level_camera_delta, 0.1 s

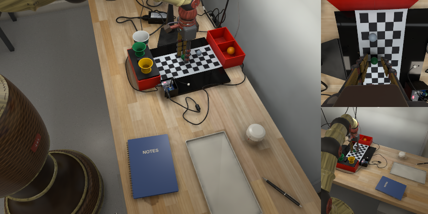R 97 799 804, 1 100 -1, 31 -1 -95, 44. Base. Camera 836, -1 83 55, 100 1 0

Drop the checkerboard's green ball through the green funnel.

R500500500500500500475 B500500500
